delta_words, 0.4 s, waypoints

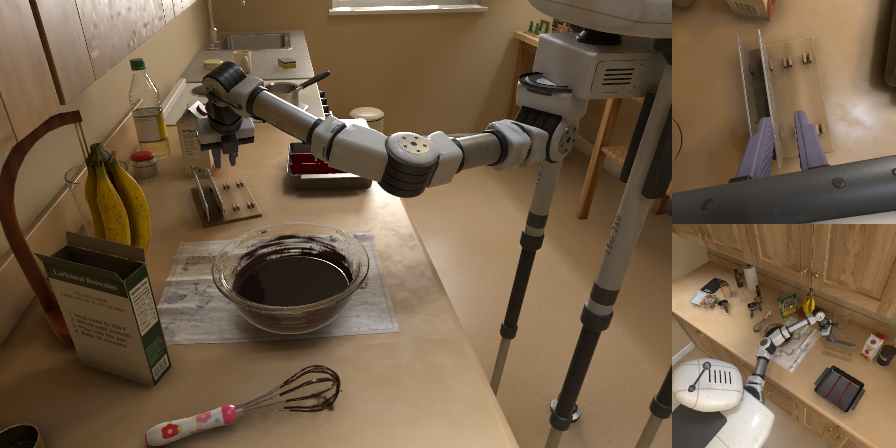R -250 428 1000, -20 87 46, 91 0 41, 22. Base. Camera 559, 0 51 86, 100 1 0

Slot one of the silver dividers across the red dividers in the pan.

R left 9 up 2 near 8 cw 2 B500500500
